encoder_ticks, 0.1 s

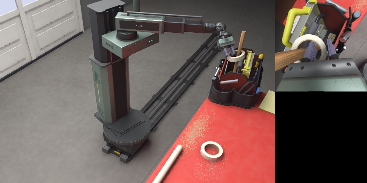R joints -38 112 112 -51 -68 -95, 675 328 246, 75 -33 -58, -50 -85 -17, 34. Torso joints 792. Base. Camera 1522 -1159 1233, -60 51 -62, 65 76 -1
1610,112,112,1466,1279,969,34,792,0,0,2048

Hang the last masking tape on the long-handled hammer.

1605,106,106,1386,1273,992,34,792,0,0,2048
